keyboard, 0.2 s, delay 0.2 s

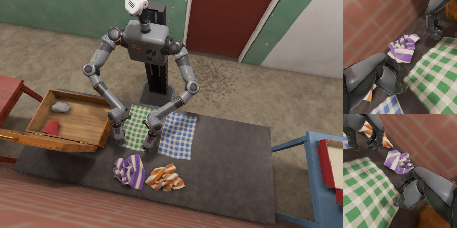R -317 1167 299, 1 100 -2, 10 -2 -100, 31, tips 17 23 123, 26 71 124, 6 71 125, -15 72 121. L -136 1168 249, -1 100 -2, 42 3 91, 32, tips 17 -23 123, 26 -71 125, 6 -71 124, -15 -71 121. Base. Camera 1999, 2 92 39, 100 -3 0

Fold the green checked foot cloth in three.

R> a7 f15 s6 e3 L> a4 f14 q1
